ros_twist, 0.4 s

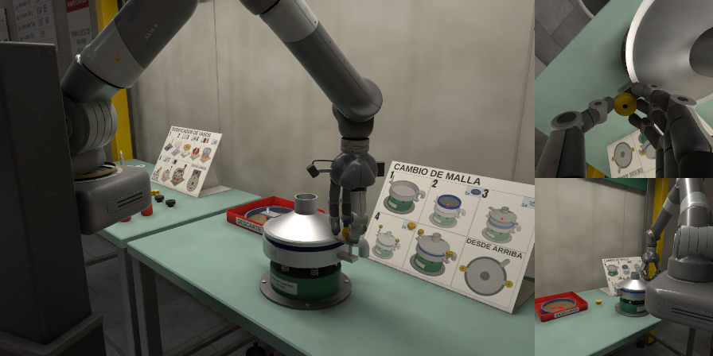R 343 -475 193, 0 0 -100, 90 44 0, 33, tips 0 -27 175, 30 20 176, 0 30 178, -30 20 176. Base. Camera -535 -652 542, 89 38 -25, 39 -92 -2

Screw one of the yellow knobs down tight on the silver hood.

twist: {linear: {x: -0.001, y: -0.001, z: -0.002}, angular: {x: 0.00, y: 0.01, z: -2.14}}
gripper: {position: 0.019}
thumb: {thumb_x: 0.000, thumb_y: 0.000, thumb_z: 0.001}
index: {index_x: 0.000, index_y: 0.002, index_z: 0.001}
middle: {middle_x: 0.000, middle_y: 0.001, middle_z: 0.000}
ring: {ring_x: 0.000, ring_y: 0.003, ring_z: 0.001}
cmd_vel: {linear: {x: 0.000, y: 0.000}, angular: {z: 0.000}}
